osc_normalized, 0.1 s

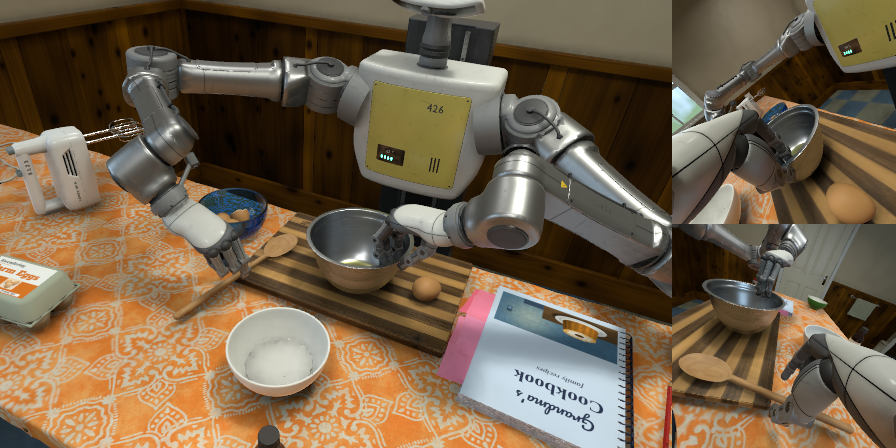R 561 -187 52, -26 16 -95, 25 96 10, 24, tips 14 22 134, 16 78 136, 7 47 80, -11 44 71. L 468 86 110, -7 -27 -96, 25 93 -28, 1, tips 17 -39 134, 24 -56 136, 7 -57 135, -11 -61 131. Camera 1087 225 579, -77 -32 -55, -42 91 6

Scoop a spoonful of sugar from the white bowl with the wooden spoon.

[0.024, -0.002, -0.005, 0.002, 0.056, 0.006, 0.57, -0.010, -0.040, 0.000, 0.000, -0.009, 0.000, 0.000, 0.000, 0.000, 0.000, 0.000, 0.000, 0.000, 0.000, 0.000, 0.000, 0.000, 0.000, 1.00, 0.000, 0.000, 0.000, 0.000, 0.000, 0.000, 0.000, 0.000, 0.000, 0.000, 0.000, 0.000]
